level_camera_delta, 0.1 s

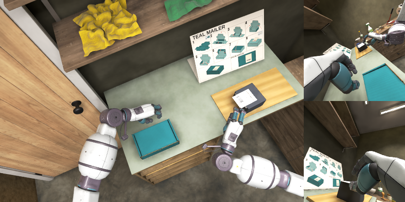R 260 1093 421, 28 38 88, 39 -88 26, 24, tips 22 36 153, 30 80 154, 6 81 154. L -145 1053 404, 25 96 12, -85 27 -45, 24, tips 22 -36 153, 30 -80 155, 6 -81 154. Base. Camera 1200, -13 90 42, 99 15 0

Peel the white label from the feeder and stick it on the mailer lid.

R522514530504508500501t500500500i500500500 L500500500500500500501t500501500i500500500m500500500 B500500500
